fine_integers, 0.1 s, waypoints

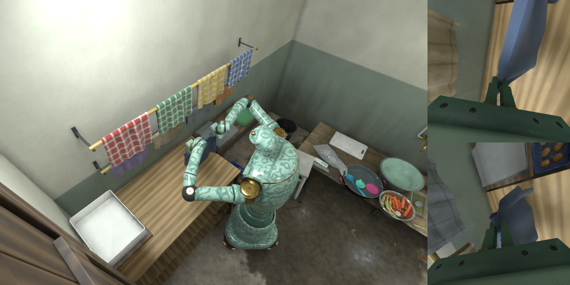R 502 -99 1071, 55 -15 -82, -79 21 -57, 9. L 561 112 1069, 53 -16 -83, -81 21 -55, 7. Base. Camera 0 874 2275, 29 -58 -76, -88 -48 4
50205,-9890,107101,-16471,21374,-6785,929,56053,11194,106950,-16606,21618,-6696,746,0,0,0

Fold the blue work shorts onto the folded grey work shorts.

50103,-10332,107103,-16477,21411,-6694,532,55921,10847,107056,-16597,21623,-6579,599,-344,-1482,-261
